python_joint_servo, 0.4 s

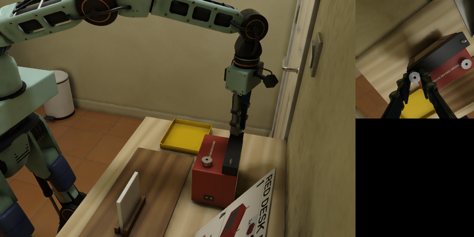R joints -3 66 26 43 -25 75 -138, 698 144 177, 0 0 -100, -35 -94 0, 24. Torso joints 427. Base. Camera 745 -616 660, -24 81 -53, 96 29 0
arm.servo_j([-0.055, 1.155, 0.455, 0.748, -0.435, 1.305, -2.416])
arm.gripper.move(0.024)
torso.move(0.427)
base.move(0.000, 0.000, 0.000)

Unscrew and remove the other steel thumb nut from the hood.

arm.servo_j([-0.055, 1.152, 0.456, 0.746, -0.434, 1.310, -2.426])
arm.gripper.move(0.016)
